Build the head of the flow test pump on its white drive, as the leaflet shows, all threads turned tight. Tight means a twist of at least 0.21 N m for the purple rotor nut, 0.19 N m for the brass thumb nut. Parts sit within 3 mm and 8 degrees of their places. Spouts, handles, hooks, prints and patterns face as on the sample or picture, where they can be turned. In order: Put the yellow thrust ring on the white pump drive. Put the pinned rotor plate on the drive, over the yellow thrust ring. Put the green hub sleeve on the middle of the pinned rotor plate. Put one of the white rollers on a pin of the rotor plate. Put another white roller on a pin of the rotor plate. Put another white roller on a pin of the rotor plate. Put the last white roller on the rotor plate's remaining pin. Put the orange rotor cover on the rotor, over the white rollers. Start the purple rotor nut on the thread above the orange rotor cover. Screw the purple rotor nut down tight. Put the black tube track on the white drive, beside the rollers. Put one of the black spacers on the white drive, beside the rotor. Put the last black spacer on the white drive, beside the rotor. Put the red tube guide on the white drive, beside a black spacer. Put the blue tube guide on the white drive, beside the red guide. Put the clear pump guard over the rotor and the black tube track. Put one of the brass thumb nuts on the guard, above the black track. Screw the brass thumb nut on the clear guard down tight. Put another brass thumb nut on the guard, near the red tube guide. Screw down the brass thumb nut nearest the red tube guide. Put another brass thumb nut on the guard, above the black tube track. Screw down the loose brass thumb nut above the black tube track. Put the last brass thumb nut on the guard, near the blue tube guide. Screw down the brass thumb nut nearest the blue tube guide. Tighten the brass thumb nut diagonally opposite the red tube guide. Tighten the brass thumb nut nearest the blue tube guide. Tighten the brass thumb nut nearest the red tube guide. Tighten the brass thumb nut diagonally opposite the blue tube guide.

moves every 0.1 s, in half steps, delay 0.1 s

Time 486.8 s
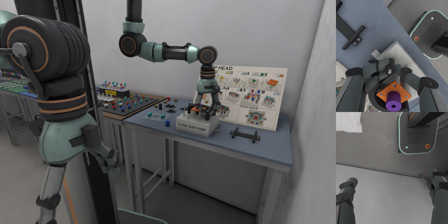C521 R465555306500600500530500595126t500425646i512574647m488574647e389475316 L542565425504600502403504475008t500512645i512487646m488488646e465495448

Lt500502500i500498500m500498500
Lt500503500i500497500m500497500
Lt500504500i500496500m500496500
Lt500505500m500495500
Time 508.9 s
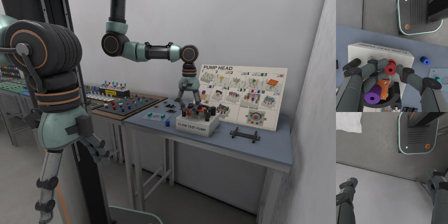C521 R458555314500600500523500597126t500425646i512574647m488574647e382475320 L523563432500600500408500539012t500515644i512486645m488486646e446494450

hold
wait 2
L499500503
hold
hold
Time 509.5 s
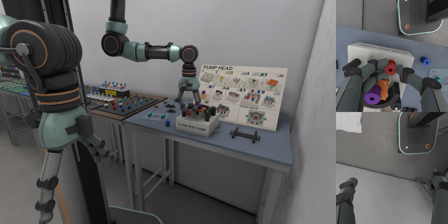C521 R458555314500600500523500597126t500425646i512574647m488574647e382475320 L523563432500600500408500539012t500515644i512486645m488486646e446494450

hold
L500508500
L500516500
L500518500
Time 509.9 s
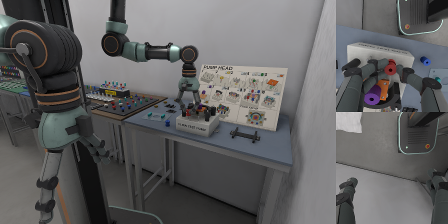C521 R458555314500600500523500597126t500425646i512574647m488574647e382475320 L523564432500600500408500539012t500515644i512486645m488486646e447495450

L498516501t500495498i500504499m500505498
L498510501t500498500i500501500m500502500
L500504500t500501500i500499500m500499500
Lt500502500i500498500m500498500
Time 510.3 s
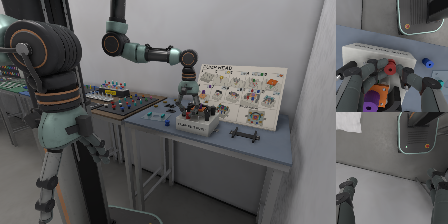C521 R458555314500600500523500597126t500425646i512574647m488574647e382475320 L523567432500600500408500539013t500515645i512485646m488485646e447495450

Lt500503500i500497500m500497500
hold
Lt500502500m500498500
L499496503500502500500t500502500i500498500m500498500
